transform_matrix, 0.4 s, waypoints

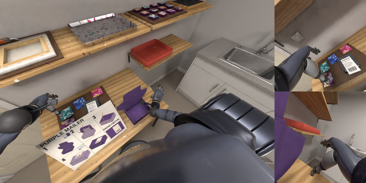R 444 -380 126, 65 -34 -67, 32 -68 66, 96, tips 15 -12 123, 21 106 124, 4 106 125, -13 107 122, -28 104 102. L 514 249 332, 19 -7 -98, -98 -9 -19, 96, tips 15 12 123, 23 -106 124, 6 -106 125, -10 -40 66, -21 -39 60. Base. Head -28 56. Camera 113 -33 798, 49 -26 -83, -47 -88 0
right matrix: 0.683 0.323 0.655 0.444 0.649 -0.679 -0.342 -0.380 0.334 0.659 -0.674 0.126; gripper: 0.096; thumb: 0.015 -0.012 0.123; index: 0.021 0.106 0.124; middle: 0.004 0.106 0.125; ring: -0.013 0.107 0.122; little: -0.028 0.104 0.102
left matrix: 0.074 -0.978 0.195 0.514 -0.994 -0.089 -0.070 0.249 0.085 -0.188 -0.978 0.332; gripper: 0.096; thumb: 0.015 0.012 0.123; index: 0.023 -0.106 0.124; middle: 0.006 -0.106 0.125; ring: -0.010 -0.040 0.066; little: -0.021 -0.039 0.060
base: 0.000 0.000 0.000
head: -0.489 0.976

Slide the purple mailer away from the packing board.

right matrix: 0.679 0.330 0.656 0.431 0.655 -0.677 -0.337 -0.376 0.332 0.658 -0.676 0.125
left matrix: 0.074 -0.978 0.195 0.513 -0.994 -0.089 -0.069 0.250 0.085 -0.188 -0.978 0.333; middle: 0.005 -0.106 0.125; ring: -0.010 -0.040 0.067
base: 0.016 0.000 -0.006
